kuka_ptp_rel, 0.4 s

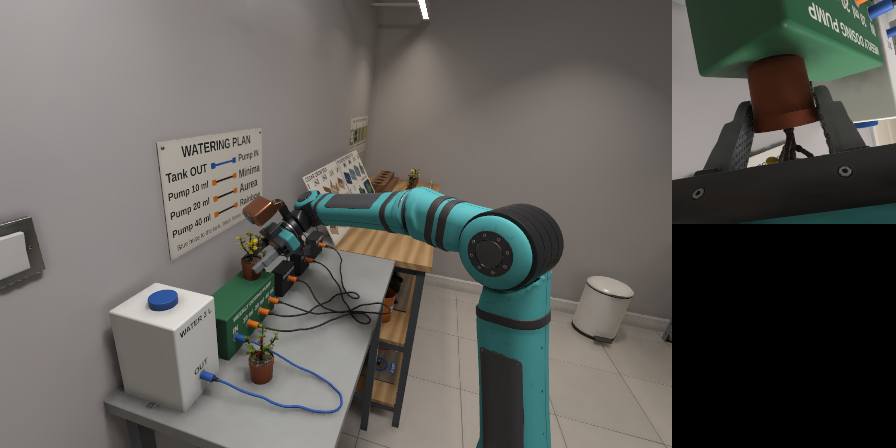R joints 54 9 96 58 84 -104, 612 -427 998, 66 53 -53, -63 78 0, 51. Camera 435 368 1420, -4 -93 -35, -100 2 6

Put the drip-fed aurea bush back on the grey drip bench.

PTP_REL {A1 0.18, A2 -1.87, A3 0.16, A4 0.40, A5 -1.66, A6 3.16}
GRIP(38.7)
